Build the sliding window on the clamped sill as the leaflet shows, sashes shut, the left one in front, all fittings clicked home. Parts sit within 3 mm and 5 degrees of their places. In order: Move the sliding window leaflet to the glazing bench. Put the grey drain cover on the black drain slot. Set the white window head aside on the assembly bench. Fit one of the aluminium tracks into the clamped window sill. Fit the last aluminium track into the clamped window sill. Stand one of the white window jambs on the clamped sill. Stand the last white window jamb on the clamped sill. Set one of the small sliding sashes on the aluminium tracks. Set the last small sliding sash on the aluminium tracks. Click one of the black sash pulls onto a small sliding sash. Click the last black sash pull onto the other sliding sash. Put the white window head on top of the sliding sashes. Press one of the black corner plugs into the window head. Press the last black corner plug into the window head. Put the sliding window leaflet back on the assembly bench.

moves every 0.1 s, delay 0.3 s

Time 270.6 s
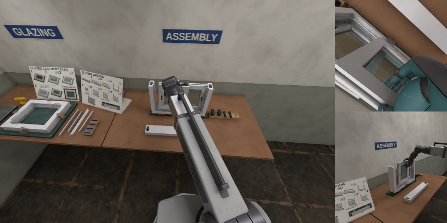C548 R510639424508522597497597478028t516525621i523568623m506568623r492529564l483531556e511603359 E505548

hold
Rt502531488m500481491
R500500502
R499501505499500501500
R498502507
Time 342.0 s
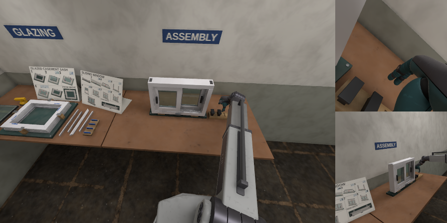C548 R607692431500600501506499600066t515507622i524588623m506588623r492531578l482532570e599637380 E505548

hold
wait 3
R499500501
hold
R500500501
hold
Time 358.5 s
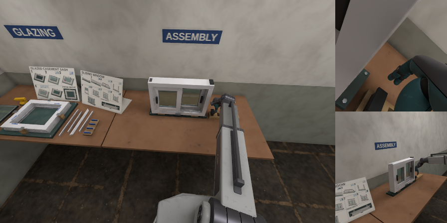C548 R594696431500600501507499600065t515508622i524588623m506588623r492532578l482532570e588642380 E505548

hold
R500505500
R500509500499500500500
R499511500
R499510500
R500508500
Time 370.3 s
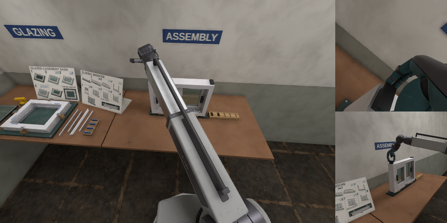C548 R472625441500600500506500600046t515515622i524576623m507576623r492528565l483531557e484581390 E505548

R501505501
hold
hold
Rt500510499i500494500m499496499
Rt500503500i500498500m500499500
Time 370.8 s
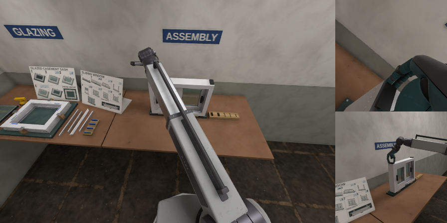C548 R472629441500600500506500600046t515515622i524576623m507576623r492528565l483531557e484584390 E505548

Rt500499500i500501500m500501500r500500501
Rr500500501
Ri500501500m500501500r500500499
Rt500499500i500501500m500501500r500500499
Rt500497500i500503500m500503500
Rt500493500i500508500m500508500r500500503l500500503
Ri500509500m500509500r499501506l500499505
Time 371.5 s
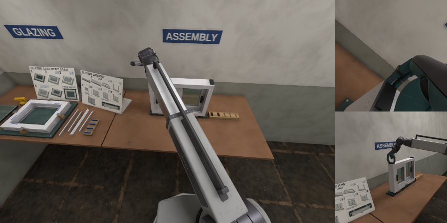C548 R472629441500600500506500600049t515514622i524577623m507578623r492528565l483531557e484584390 E505548

Rt500497500r499501505l500501509
Rr499503506l500501505
Rt500501500r500502505l500501503
Rr500501503l500501502
Rr500501503l500501502
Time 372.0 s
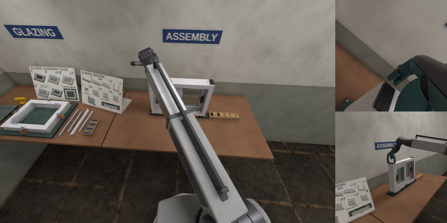C548 R472629441500600500506500600065t515507622i524587623m507587623r492529571l483531564e484584390 E505548

Rr500500503l500501505
hold
Rl500500504
R501499501
R502494503
R502489506
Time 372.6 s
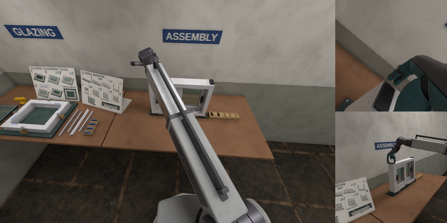C548 R472629441500600500506500600064t515508622i524587623m507587623r492531578l482532569e484584390 E505548

R502490511
R503494515
R503499516
R503502515
R502505511
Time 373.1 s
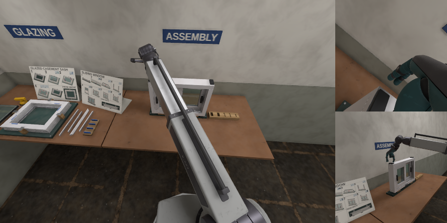C548 R472626444500600500506500600064t515508622i524587623m507587623r492531578l482532571e484581393 E505548

R501508507
R501508503
R502508501
R501511501
R501514502t500501500
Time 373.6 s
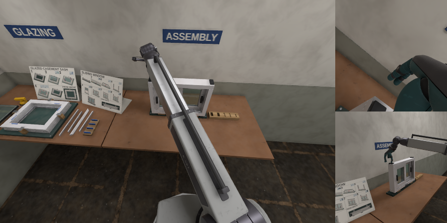C548 R473628450500600500506500600065t515507622i524587623m507587623r492531578l482532571e484582399 E505548

hold
hold
R501507502
R501500502t500500501
R501493501
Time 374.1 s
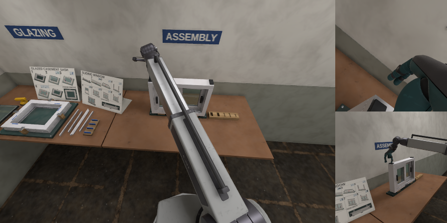C548 R472628451499600498506502600064t515509621i524587623m507587623r492531578l482532571e484583402 E505548

R501487500
R501484499
R502486499
R502492500
hold
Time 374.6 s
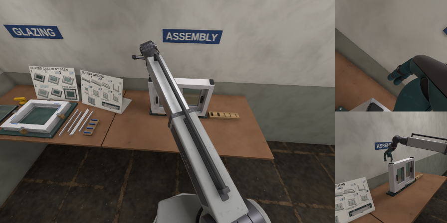C548 R473624450500600499506501600064t515508622i524587623m507587623r492531578l482532571e484580400 E505548

hold
hold
R501492500t500503500i500498500m500497500
R500485499501500501500t500507500i500494500m500493500
R499485495505499504500t500510500i500491500m500490500
R497489491509499506500t500509500i500490500m500495500
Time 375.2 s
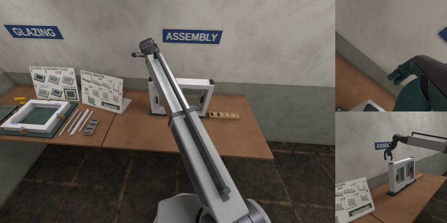C548 R473622450500600500506500600064t515508622i524587623m507587623r492531578l482532571e484577400 E505548

R495486487511499506500i500497500m500495500
R494482485512499505500i500497500m500496500
R495488489509499504500t500498499i500495499m500496499l500501500
R496496494505500504500t501513496i499488498m499490497r500499497l501500498
Rt500497500i500499500m499500500r500500499l500501500
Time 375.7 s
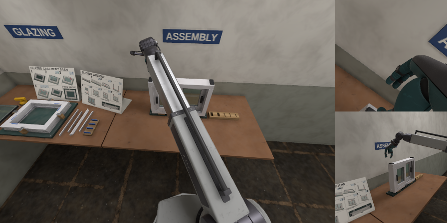C548 R471614447493599511505489599044t515519623i524577623m507578623r492531578l482532571e486574391 E505548

Rt500499501i500504501m500502501l500500501
hold
Rt500499500
E498500
E482500
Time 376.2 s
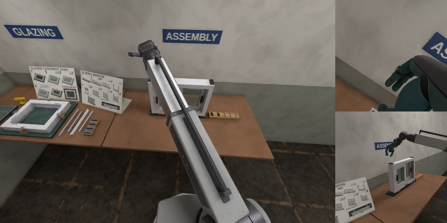C548 R468611444488597521506480598037t515521622i524573623m506573622r492531578l482532570e486575384 E505548

E456500
E432500
E426500
E444500
hold
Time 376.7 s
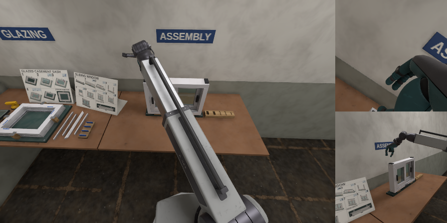C548 R460611442487597520502480598040t515520622i524575623m506575623r492531578l482532570e480575383 E501548

hold
hold
hold
hold
hold
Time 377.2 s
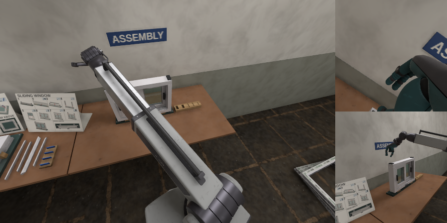C548 R401611425482597515473480594040t515520622i524575623m506575623r492531578l482532570e438575375 E485548

hold
B501502500
B502508500
R500500501 B504515500
B507522500
B509530499
B510536499
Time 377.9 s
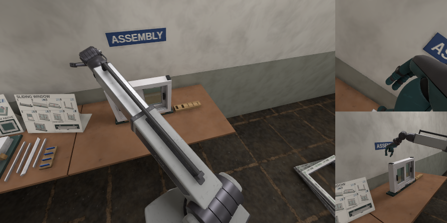C548 R398611424481597515472480594040t515520622i524575623m506575623r492531578l482532570e436575374 E485548

B512542500
B514548499
B516553499
B517557499
B518560499
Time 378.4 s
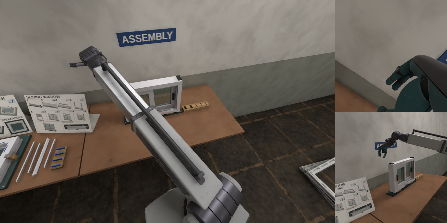C548 R394607418482597515472480594040t515520622i524575623m506575623r492531578l482532570e434572368 E485548

B519563499
B519565499
B519567499
B520567499
B520567499
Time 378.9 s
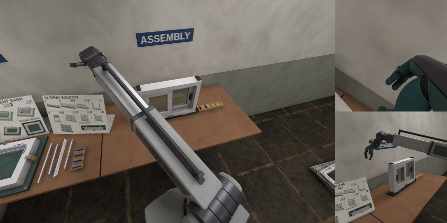C548 R393609424482597515473480594040t515520622i524575623m506575623r492531578l482532570e433573374 E485548

B519566499
B519564499
B518560499
B517557499
B516553499
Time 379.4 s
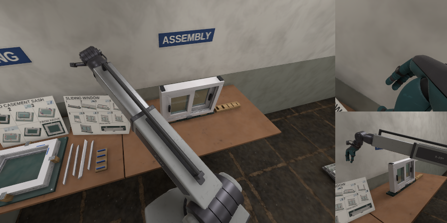C548 R398605421482597515473480594040t515520622i524575623m506575623r492531578l482532570e438569371 E485548

B514548499
B512542499
B511536500
B509530500
B507523499
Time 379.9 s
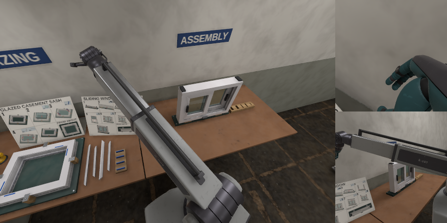C548 R394610420482597515472480594040t515520622i524575623m506575623r492531578l482532570e435574370 E485548

B505516500
B502508500
hold
hold
hold
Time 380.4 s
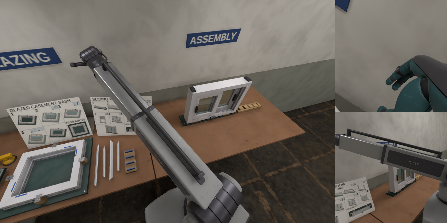C548 R397608425482597515472480594040t515520622i524575623m506575623r492531578l482532570e435572375 E485548

hold
hold
hold
hold
R501502500498501499500
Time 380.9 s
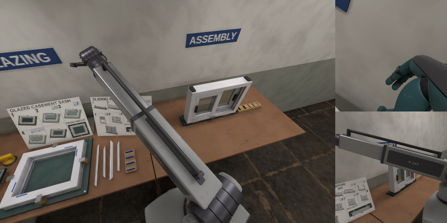C548 R397608425482597515472480594040t515520622i524575623m506575623r492531578l482532570e434572375 E485548

R502507501495503498500
R506516508492504498500
R512524515489505498500
R517529516487506496500
R520532513486506495500
R522530509486505494500
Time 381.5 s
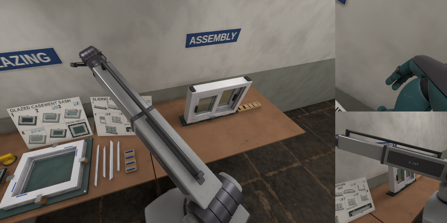C548 R398612426484598509475487596040t515520622i524575623m506575623r492531578l482532570e433573378 E485548

R523529506486505494500
R524528502486506494500
R523527500486505494500
R520528497487504494500
R518527495489504494500
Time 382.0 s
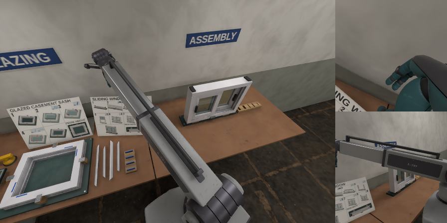C548 R409629431493599484486515598040t515520622i524575623m506575623r492531578l482532570e435581393 E485548

R512521495493502496500
R506515496496501498500
R503507498
hold
hold
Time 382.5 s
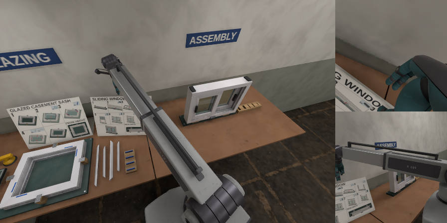C548 R419643428501593464496536593040t515520622i524575623m506575623r492531578l482532570e438590400 E485548

hold
hold
hold
R500500500
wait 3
R502505500
R503511500
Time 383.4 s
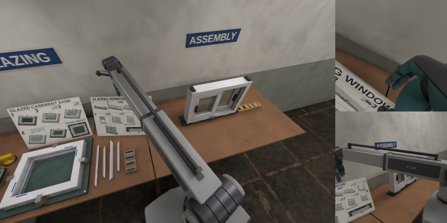C548 R419645427501593463497537593040t515520622i524575623m506575623r492531578l482532570e438591400 E485548

R502514498
R501514496
R501511496500500501500
R501508497
hold
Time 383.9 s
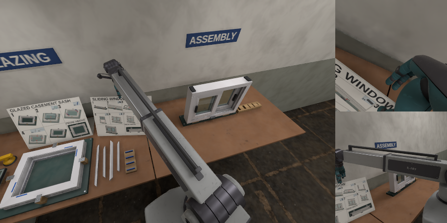C548 R419650426501593463497537593040t515520622i524575623m506575623r492531578l482532570e438595399 E485548

R501501500
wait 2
Rt500502500i500495500m500498500
Rt500505500i500491500m500495500
Rt500505500i500491500m500495500
Rt500505500i500491499m500495500
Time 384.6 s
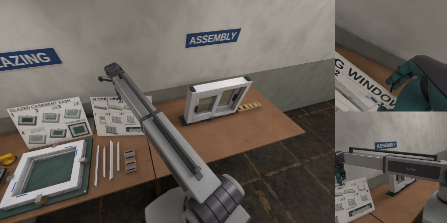C548 R419653425500593463496537593040t515520622i524575623m506575623r492531578l482532570e439598398 E485548

Rt500504500i500492499m500495500
Rt500504500i500494499m500495500
Rt500504500m500495500
Rt500504500i500497499m500495500
Rt500504500i500497499m500495500
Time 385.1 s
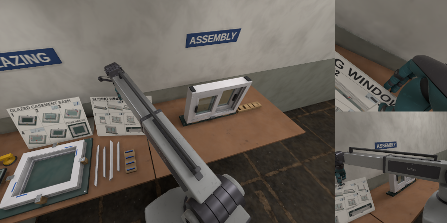C548 R420653425500593463496537593024t515526622i524563623m506568623r492531578l482532570e439598398 E485548

Rt500505500i500499500m500495500
Rt500505500i500502501m500495500
Rt499505500i500502501m500495500
Rt499505500i500498500m500495500
Rt500505500i500496499m500495500
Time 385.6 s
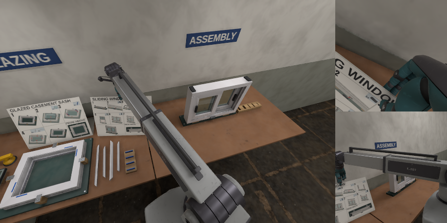C548 R420653425500593463496537593012t516532622i524557622m506560623r492531578l482532570e439598398 E485548

Rt500500499i500495499m500496500
Rt500499500i500496499
Ri500496499m500499500
Rt502517494i498495499m499492496r500500498l501500499
Rt504532483i497488495m498484490r500499496l501499496
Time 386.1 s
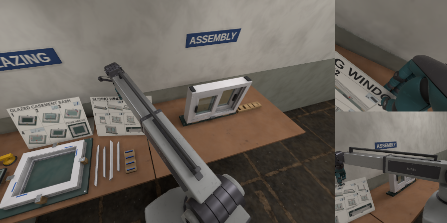C548 R419653425500593463496537593002t515537622i524556621m506553623r492531578l482532570e439598398 E485548

Rt507541473i496482492m498479486l502499496
Rt507539475m498479486r500499496l502499496
Ri496481491m497478486r500499496l502500496
Rr500499496l501499496
Rr500499496l501499496
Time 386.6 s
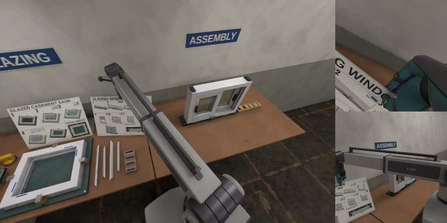C548 R419653425500593463496537593000t515540621i522552620m506551623r492530575l483531567e439598398 E485548

Rr500499496l500499496
R501499500r500499496
R501497496502500500500r500499496
R501494490504500500500m497478485r500499496l501501498
R502492485506500500500
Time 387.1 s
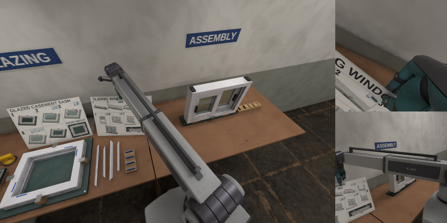C548 R420653425500593463496537593000t515540621i522552620m506551623r492529569l484530560e439598398 E485548

R502491482507501500500
R502491481508501500500t506538475r500501498l500501499
R501491480508500501500
R501492479508500501500
R501493479508500500500r499501498
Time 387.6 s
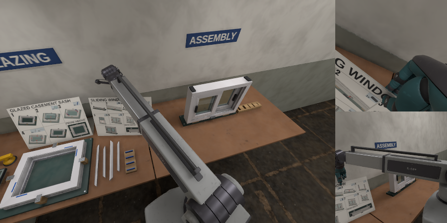C548 R420650418500596472497528596000t515540621i522552620m506551623r492528566l484531557e440597388 E485548

R502494480508500500500
R502494480508500500500
R502494482507500500500
R501493486505500500500
R501489493
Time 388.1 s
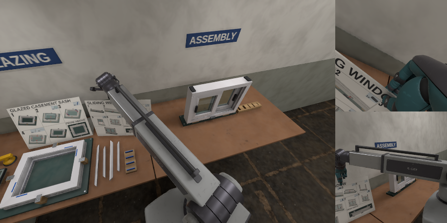C548 R420646407500599488497512599000t515540621i522552620m506551623r492529564l483531556e442596369 E485548

R501484499501500500500
R501483501
R501486501
R501491501
hold
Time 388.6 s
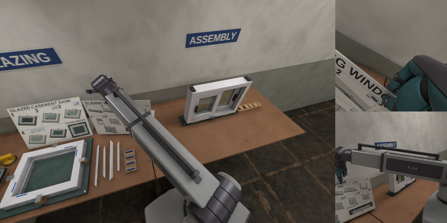C548 R420640402500600495497505600000t515540621i522552620m506551623r492529564l483531556e443593360 E485548

hold
hold
R502492501
R505484501500499500500
R513479501500498500500
